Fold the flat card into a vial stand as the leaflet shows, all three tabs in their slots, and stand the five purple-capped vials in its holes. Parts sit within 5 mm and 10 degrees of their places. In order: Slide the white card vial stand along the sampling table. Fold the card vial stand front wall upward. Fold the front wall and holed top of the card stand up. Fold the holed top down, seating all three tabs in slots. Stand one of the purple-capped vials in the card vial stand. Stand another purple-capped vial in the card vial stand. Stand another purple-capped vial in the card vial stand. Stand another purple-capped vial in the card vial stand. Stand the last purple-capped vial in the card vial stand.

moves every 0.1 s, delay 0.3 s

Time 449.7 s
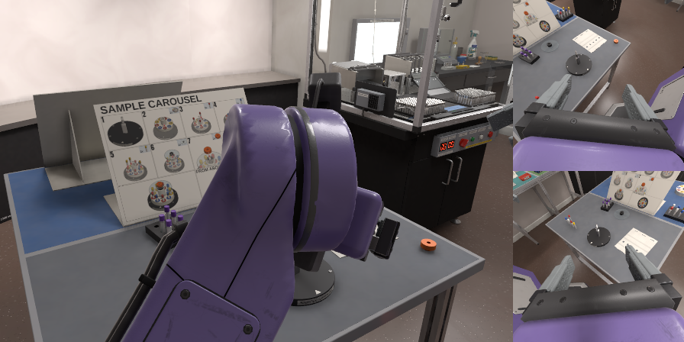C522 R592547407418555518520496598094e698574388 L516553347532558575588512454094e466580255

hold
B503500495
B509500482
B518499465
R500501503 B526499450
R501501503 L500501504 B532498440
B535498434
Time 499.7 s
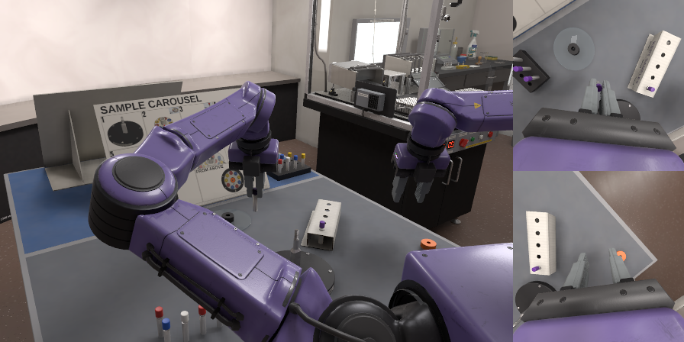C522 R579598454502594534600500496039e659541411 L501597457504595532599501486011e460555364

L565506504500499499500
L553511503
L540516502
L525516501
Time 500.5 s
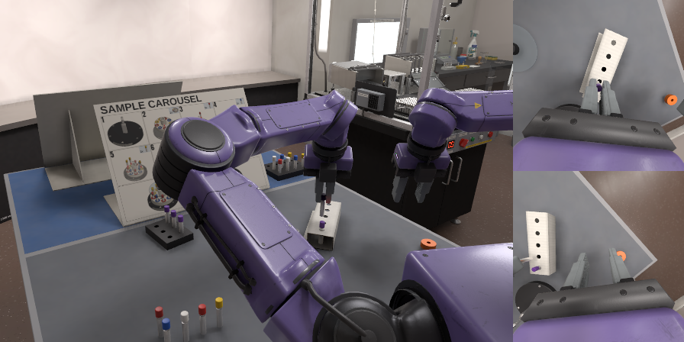C522 R580598454502594534600500496039e659541411 L536602460504595532599500488011e476549381

hold
hold
hold
hold
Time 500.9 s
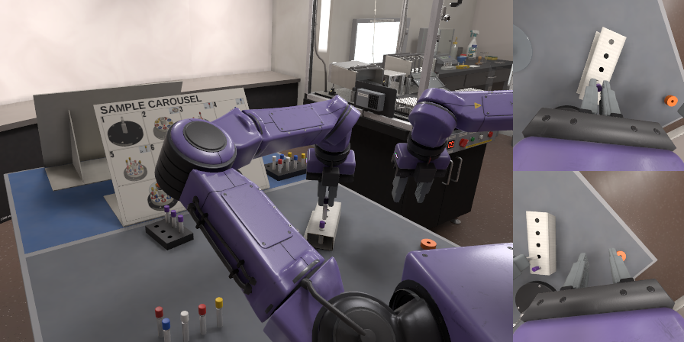C522 R580598454502594534600500496039e659541411 L537604460504595532599500488011e477549382

hold
hold
L500503499
L499506499
L499510499
L499510500
L500508500
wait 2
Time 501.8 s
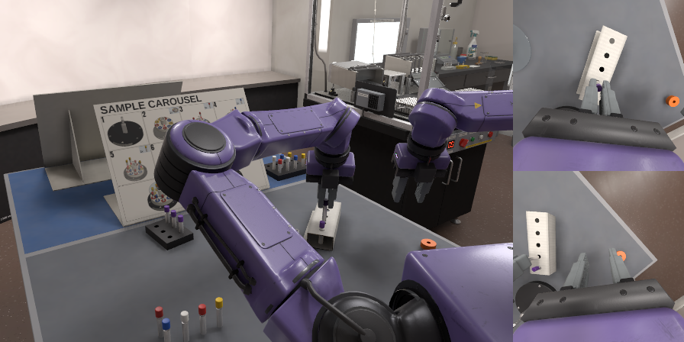C522 R580598454502594534600500496039e659541411 L537606460504595532599500488011e476550383

hold
hold
L500509500
L500517500
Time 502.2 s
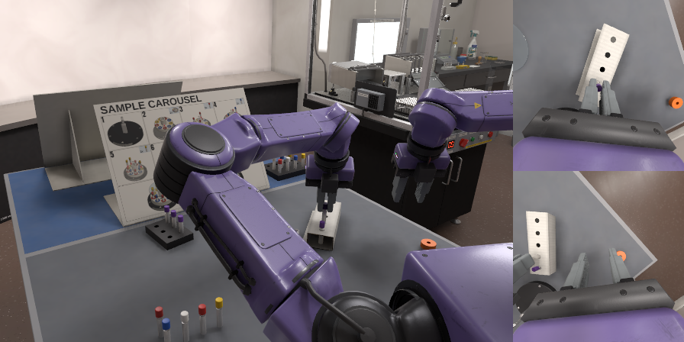C522 R580598454502594534600500496039e659541411 L537608460504595532599500488011e476551383

L500522500
L500520499500500500510
L500513500501500500508
hold
L500503500500500500500
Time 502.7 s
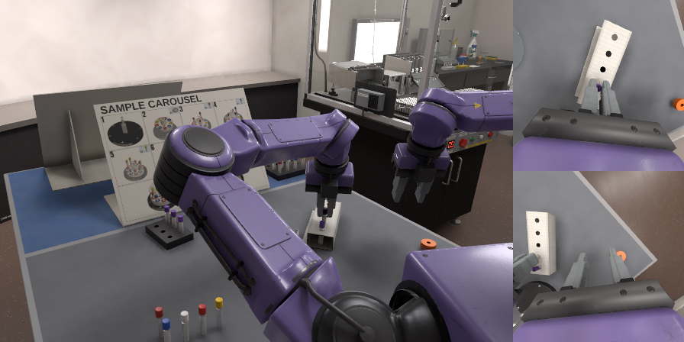C522 R580598454502594534600500496039e659541411 L537612460504595532599500488011e476552384

hold
hold
hold
hold
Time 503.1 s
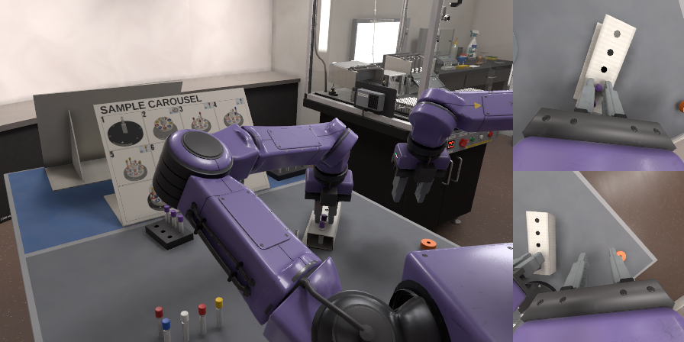C522 R580598454502594534600500496039e659541411 L537615460504595532599500488019e475553384

L500495499
L500490499
L497480498
L493473498
L479472497500499500500
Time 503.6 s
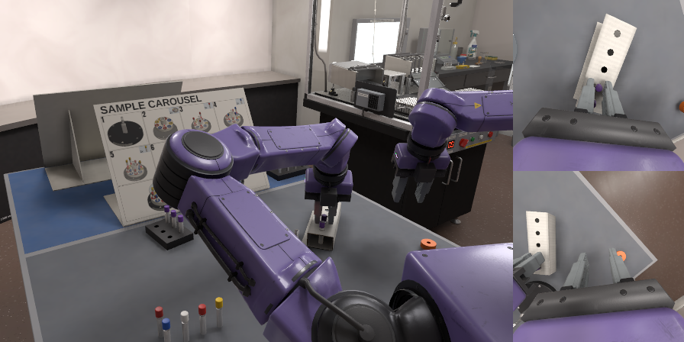C522 R580598454502594534600500496039e659541411 L537615460504595532599500488019e475553384

L465476497
L449483497500498500500
L438488497500497500500
L432491497500496500500
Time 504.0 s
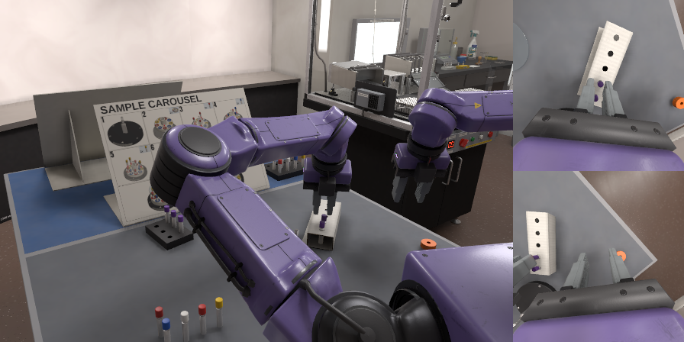C522 R580598454502594534600500496039e659541411 L535608460504595532599500488019e474551382

L430493496
L429493496500497500500
L428495496500497501500
L428497496500496501500
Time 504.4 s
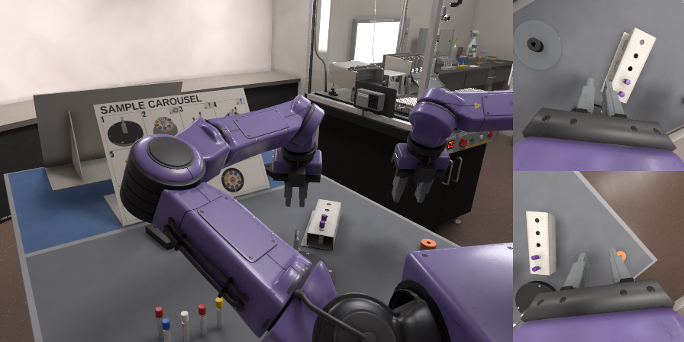C522 R579598454502594534600500496039e659541411 L517603458503594533600500490019e466552372

L428500496500496501500
L428502496500496500500
L428503497500496500500
L430503497
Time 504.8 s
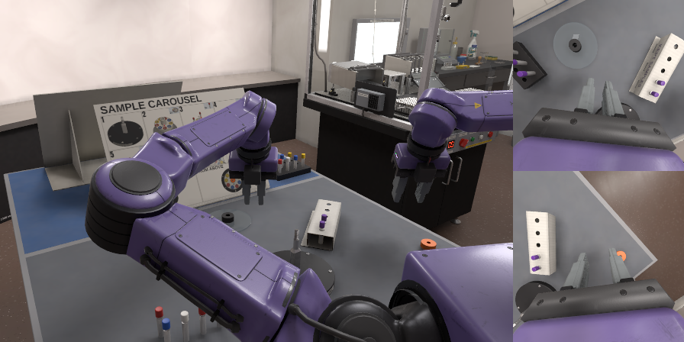C522 R580598454502594534600500496039e659541411 L494601457502594533600500494019e459556362

L434503496499497501500
L446502497
L460501498500498501500
L477501499
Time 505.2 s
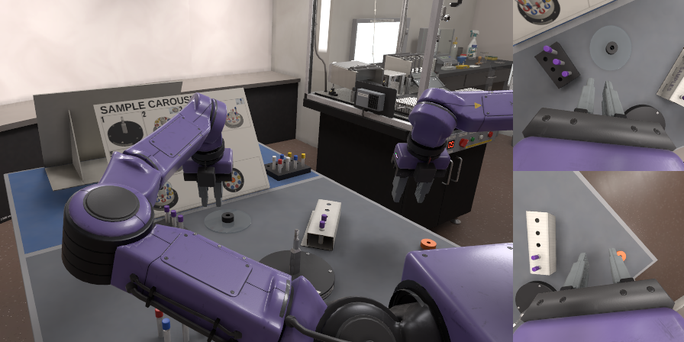C522 R579598454502594534600500496039e659541411 L472602455501594533600499498019e454561355

hold
hold
hold
hold
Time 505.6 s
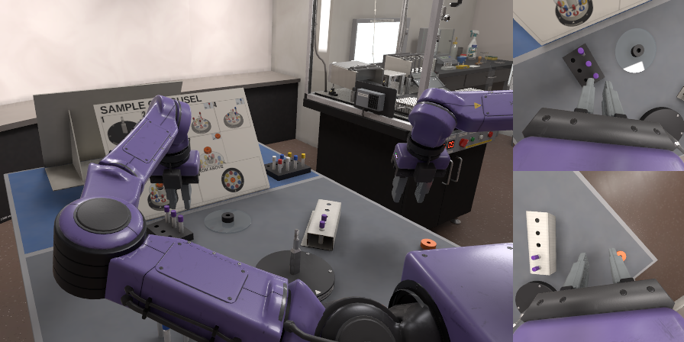C522 R579598454502594534600500496039e659541411 L457603454500594533600500500019e453563353

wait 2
L501505501
L501510503
L501518506
L500523508
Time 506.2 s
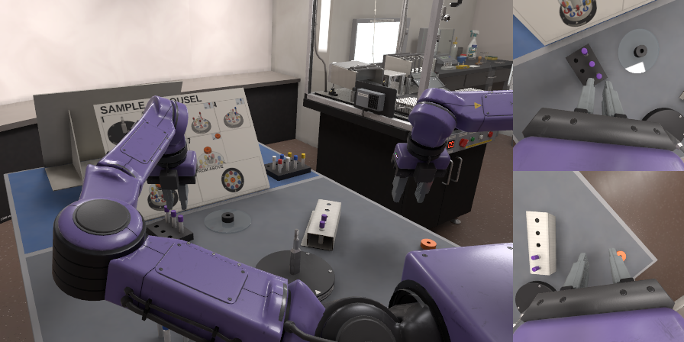C522 R580598454502594534600500496039e659541411 L456603454500594533600500500019e453563352

L500524508
L500522508
L500517506
L501513504
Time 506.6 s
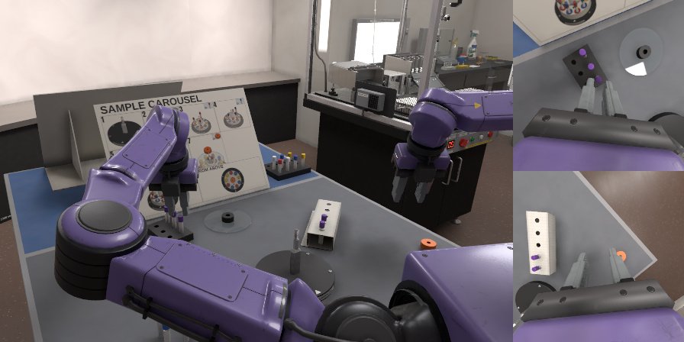C522 R580598454502594534600500496039e659541411 L456608455500594533600500500019e453564354

hold
L501504501
hold
L500500500500500500497
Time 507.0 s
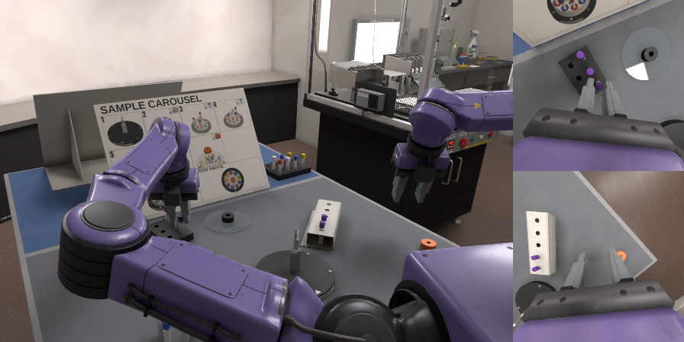C522 R579598454502594534600500496039e659541411 L456614457500594533600500500019e453565355

L500500500
L500500500500500500497
hold
L500500500500500500497
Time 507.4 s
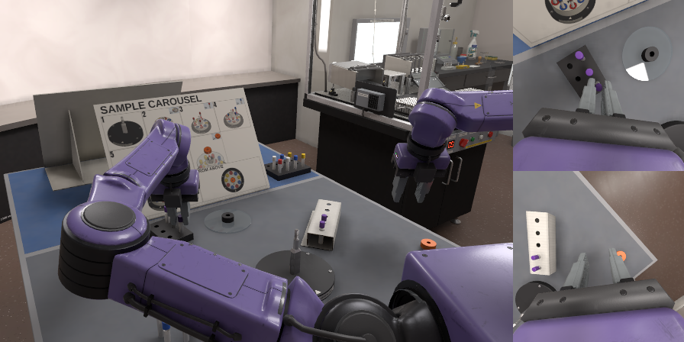C522 R580598454502594534600500496039e659541411 L456614457500594533600500500016e453566356

hold
L500500500500500500497
hold
hold
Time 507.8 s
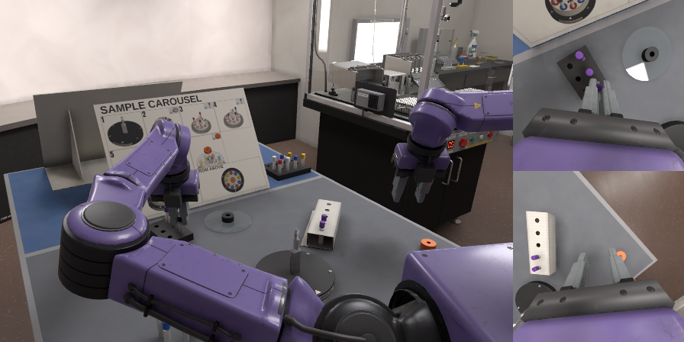C522 R580598454502594534600500496039e659541411 L456614458500594533600500500011e453566356

hold
L500496500
L500491500
L500479500
L502467500
L507458500
L514456501
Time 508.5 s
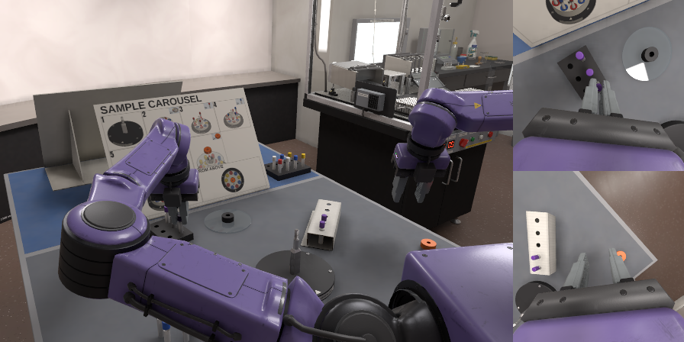C522 R579598454502594534600500496039e659541411 L456614458500594533600500500011e453565356

L530465503500501500500
L545477505500502500500
L559490506499503500500
L566497506499503500500
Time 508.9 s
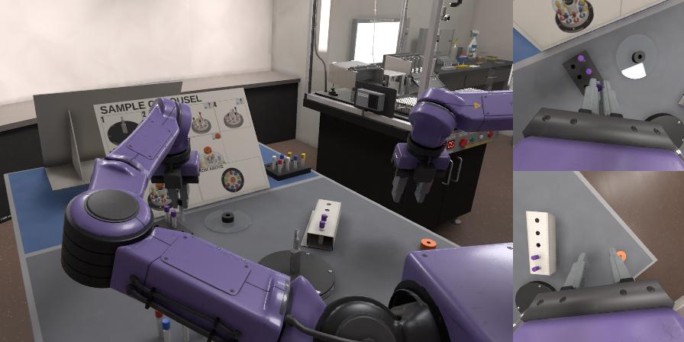C522 R579598454502594534600500496039e659541411 L458602458500594533600500500011e455561356

L569500506500504500500
L570501506500504500500
L570501506500504500500
L571501506500504499500
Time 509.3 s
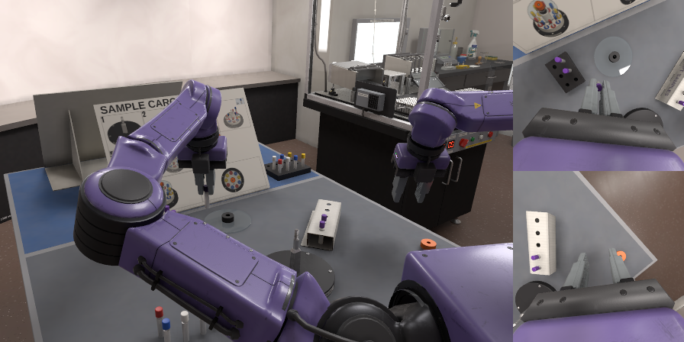C522 R580598454502594534600500496039e659541411 L474597460500595532600500498011e458557360

L571501507e521492527
L571501507500504499500
L571501506
L571502506500504500500
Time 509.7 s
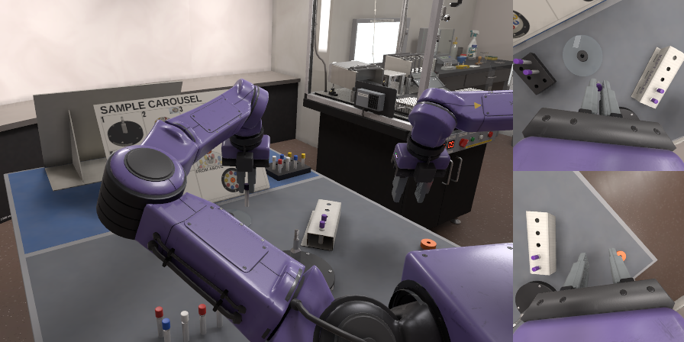C522 R579598454502594534600500496039e659541411 L496597463501595532600501493011e463553368

L568503506501504500500
L563505506
L550511505
L537516503500502499500
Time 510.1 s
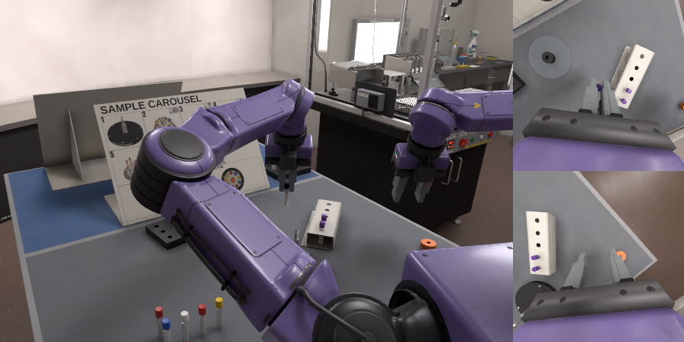C522 R579598454502594534600500496039e659541411 L518598465503595532599501490011e471550377

L523517502
L513514501
L507509500
hold
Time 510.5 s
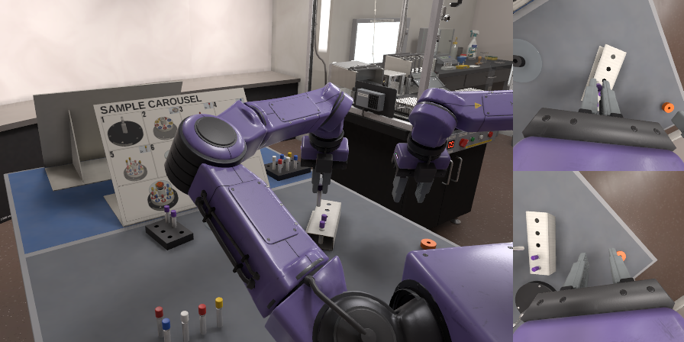C522 R580598454502594534600500496039e659541411 L536600468503595532599501487011e480549385

hold
L500500500
hold
hold
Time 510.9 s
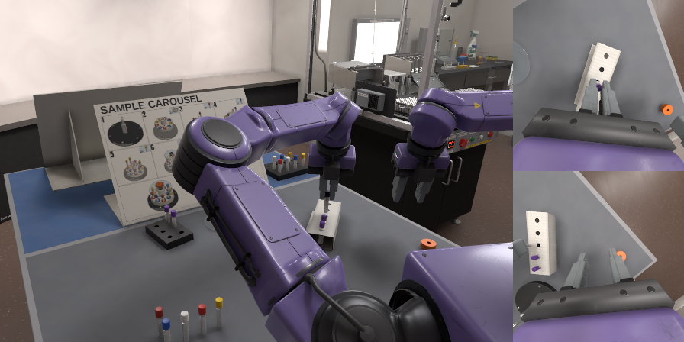C522 R580598454502594534600500496039e659541411 L539604468504595532599500486011e481550387

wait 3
L500503499
L500507499
L500510499
L500511499
hold
hold
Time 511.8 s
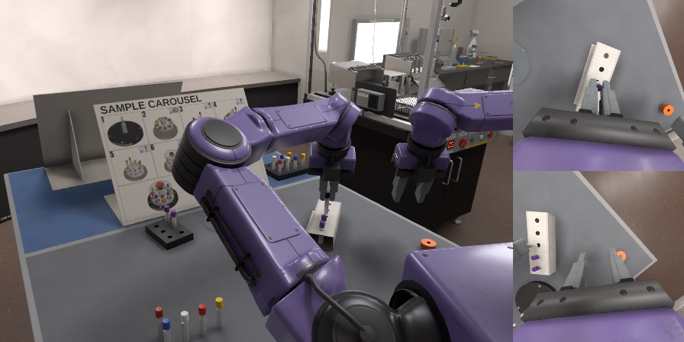C522 R580598454502594534600500496039e659541411 L539605468504595532599500486011e481550387

hold
hold
L500510500
L500518500
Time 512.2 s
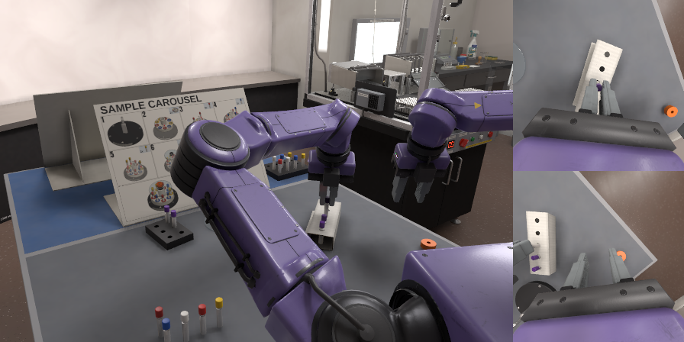C522 R580598454502594534600500496039e659541411 L539608468505595532599500486011e481551388

L500523500
L500520500500500500508
L500514500
hold
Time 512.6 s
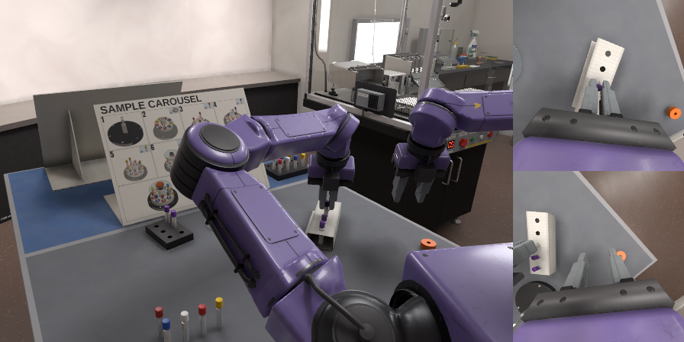C522 R580598454502594534600500496039e659541411 L539611468504595532599500486011e481552388

hold
hold
hold
L500495499
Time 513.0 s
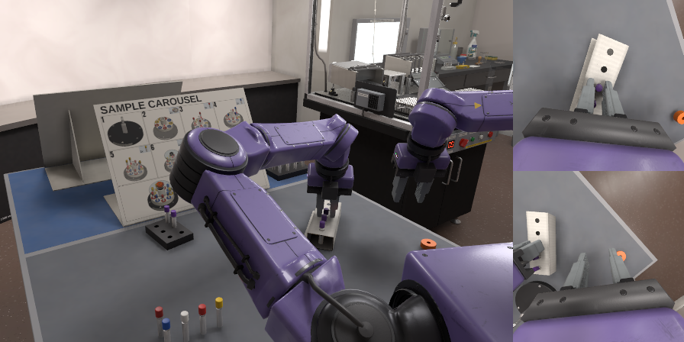C522 R580598454502594534600500496039e659541411 L539615468504595532599500486019e480554389

L499489499
L496479498
L490472498
L475472497500498500500
L459477496500497500500
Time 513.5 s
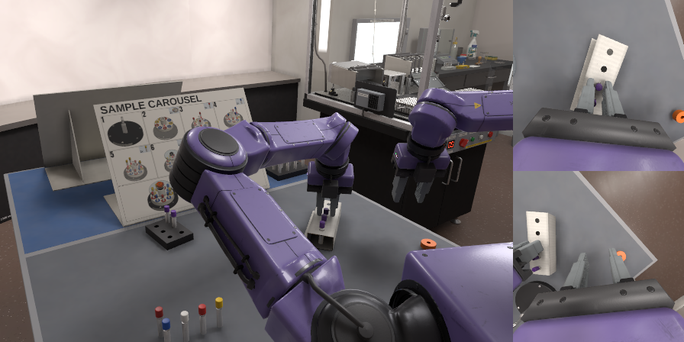C522 R580598454502594534600500496039e659541411 L539614468504595532599500486019e480554388

L442484495500496500500
L432488495500496500500
L426491495500496500500
L424492495500496500500
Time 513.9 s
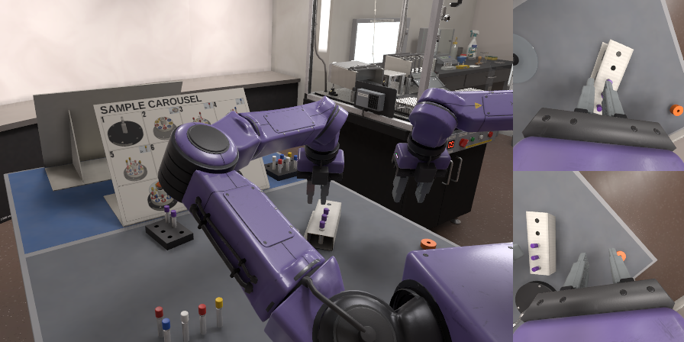C522 R580598454502594534600500496039e659541411 L531605466504595532599500488019e477551384

L424494495500496501500
L423495495500496501500
L423498495500496501500
L423500495500495500500
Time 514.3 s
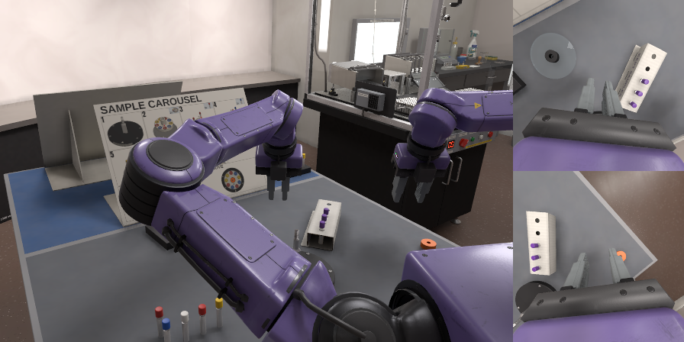C522 R580598454502594534600500496039e659541411 L508602464503594533600500492019e467553374

L423502495500495500500
L423502495500495500500
L425503495500496501500
L429503495500496501500
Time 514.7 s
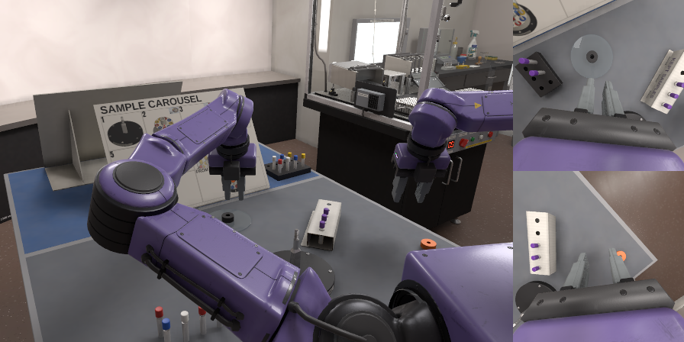C522 R580598454502594534600500496039e659541411 L483602462501594533600500497019e460557365

L442503496
L458501497500497500500
L476501498
L488500499
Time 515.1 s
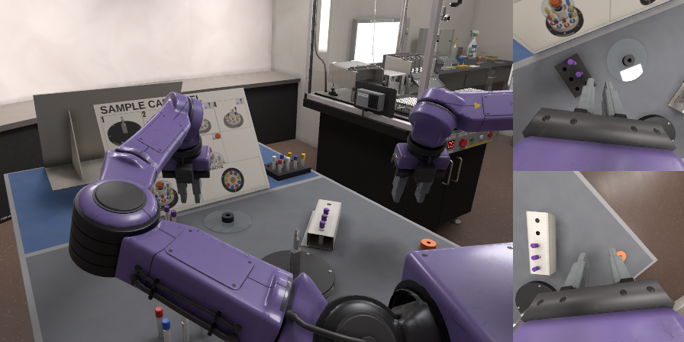C522 R579598454502594534600500496039e659541411 L460602460500594533600500502019e456560359

hold
hold
hold
hold
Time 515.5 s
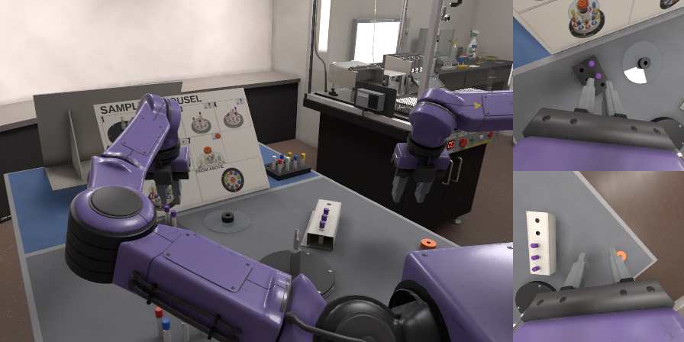C522 R580598454502594534600500496039e659541411 L451603459499594533600500503019e455562358

hold
L501505501
L501511503
L501519506
L500523508
L500524508
L500522507
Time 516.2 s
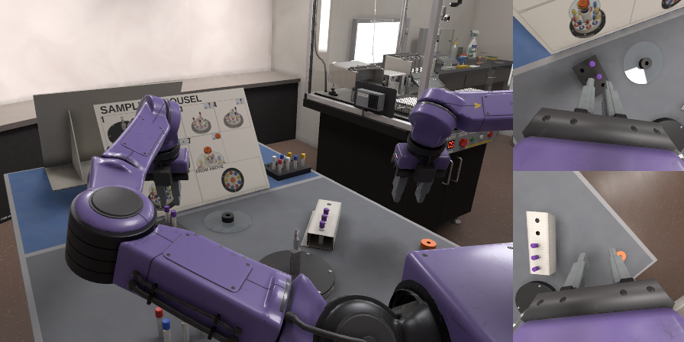C522 R580598454502594534600500496039e659541411 L451604459499594533600500504019e455562358

L501517506
L501513504
L500507503
hold
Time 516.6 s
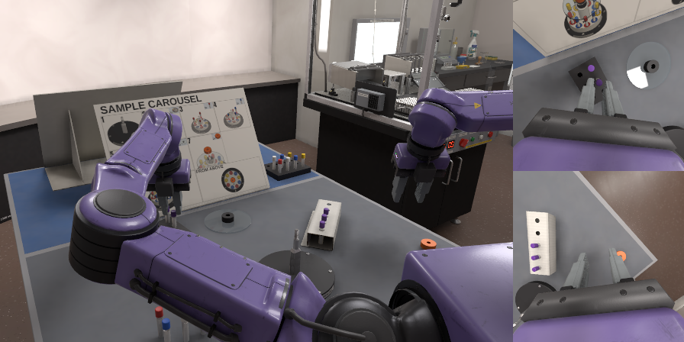C522 R579598454502594534600500496039e659541411 L451611462499594533600500504019e455564360

hold
L500500500500500501497
hold
L500500500500500500497
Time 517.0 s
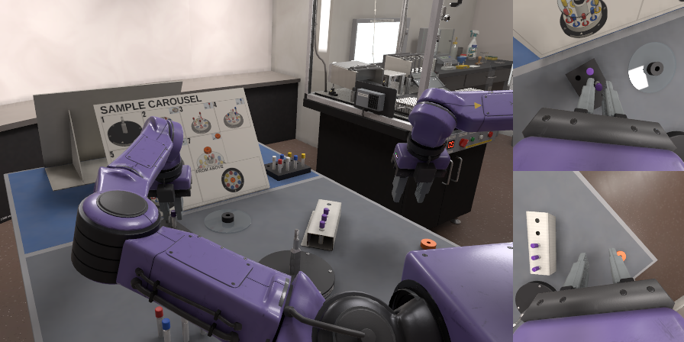C522 R580598454502594534600500496039e659541411 L451615463499594533600500504019e455565361

L500500500500500500497
L500500500500500500497
L500500500500500500497
L500500500500500500497
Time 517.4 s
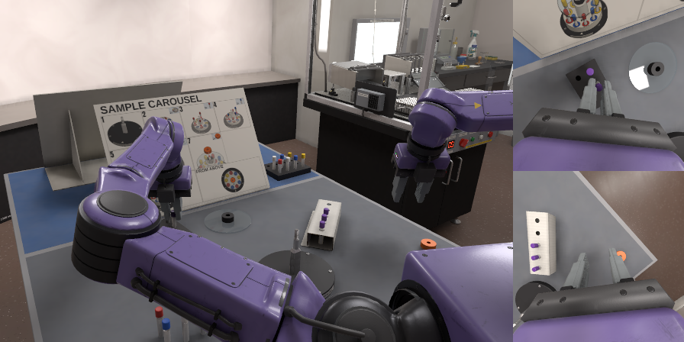C522 R580598454502594534600500496039e659541411 L451615463498594533600500504014e455565361

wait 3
L500496500
L500490500
L500477500
L502465500
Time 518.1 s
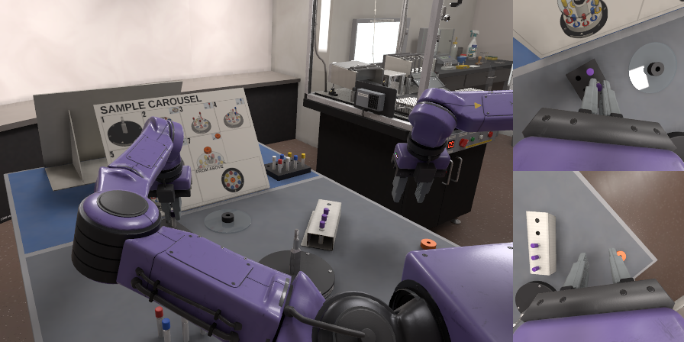C522 R580598454502594534600500496039e659541411 L451615463499594533600500504011e455565361

L509457500500501500500
L519456502
L536467504500502500500
L552480506500503500500
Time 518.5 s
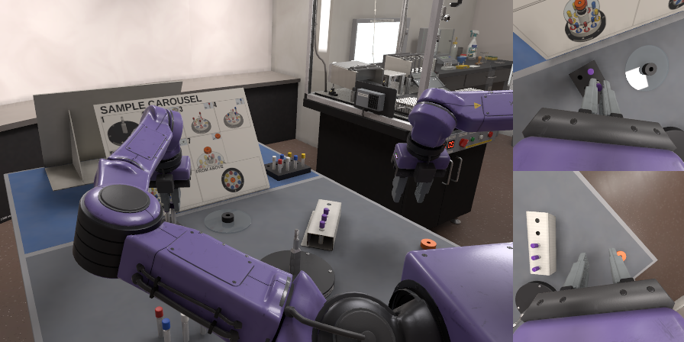C522 R579598454502594534600500496039e659541411 L451607463499594533600500504011e456563361

L565491507500504500500
L571497507500504500500
L574500507500504500500
L575501507500504500500
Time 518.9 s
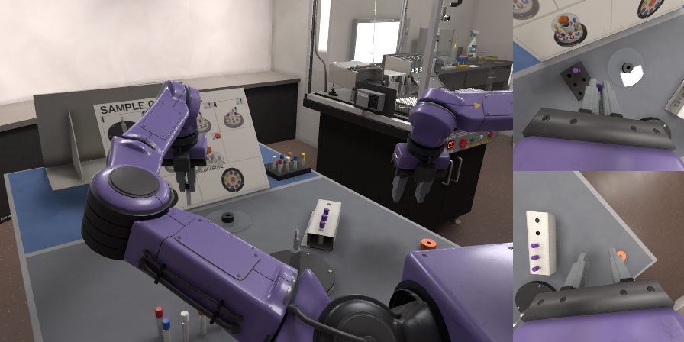C522 R579598454502594534600500496039e659541411 L463597465499594534600500501011e458558363

L576501508500505500500
L576502508500505499500
L576501508500505499500
L575502507500504499500
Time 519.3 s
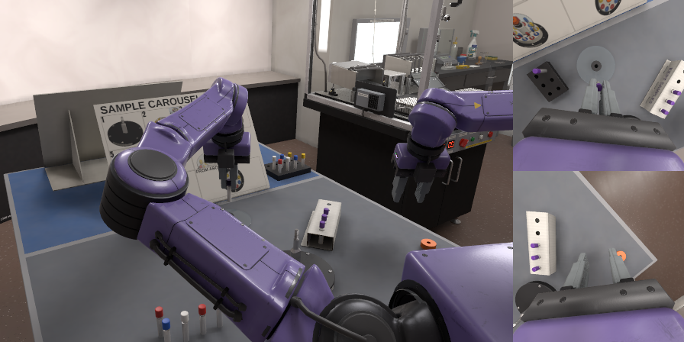C522 R580598454502594534600500496039e659541411 L486597468500594533600501497011e463554368

L575501507500504500500
L575502507500504500500
L573503508501505500500
L568505507501504499500
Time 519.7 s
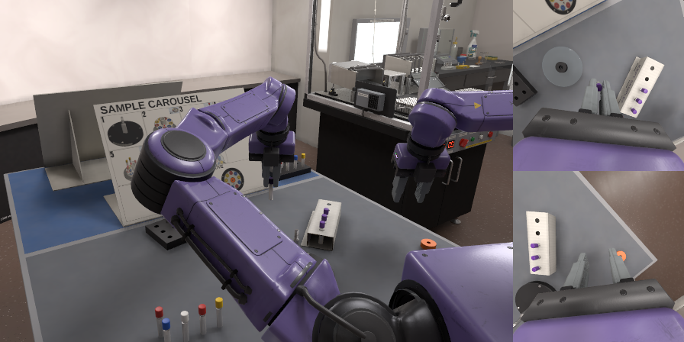C522 R580598454502594534600500496039e659541411 L510598471502594533600500492011e470551377

L555511506500503499500
L542515504500502499500
L526516503
L515514501
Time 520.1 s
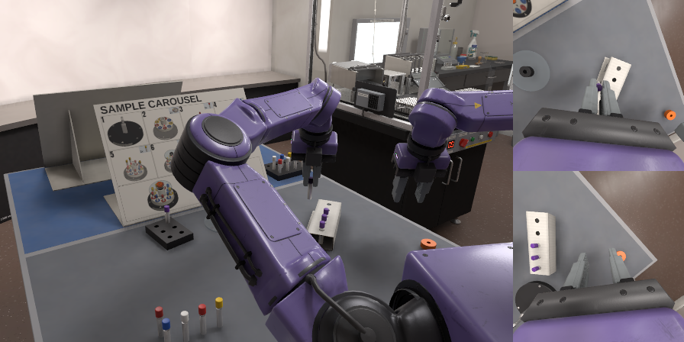C522 R580598454502594534600500496039e659541411 L532599474504594533599501488011e481549386

L507509500
L503505500
hold
hold
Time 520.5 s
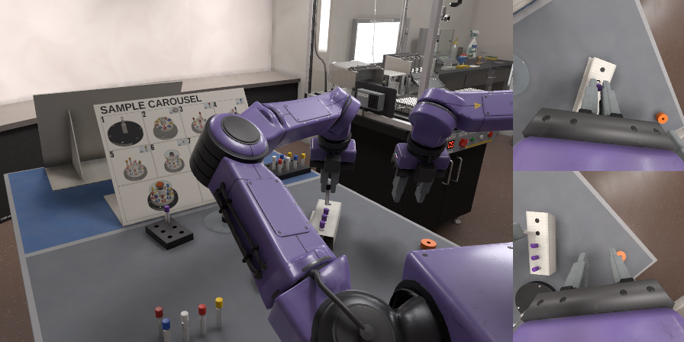C522 R580598454502594534600500496039e659541411 L541604476504594533599500486011e487550391

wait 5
L500503499
L500506499
L500509499
L500510499
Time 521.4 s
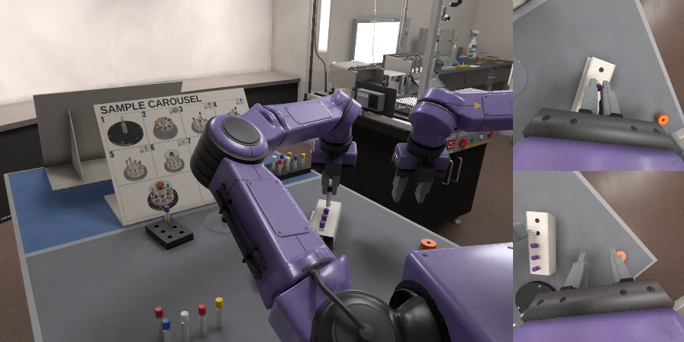C522 R580598454502594534600500496039e659541411 L542604476505594533599500486011e487550391

L500508500
hold
hold
hold
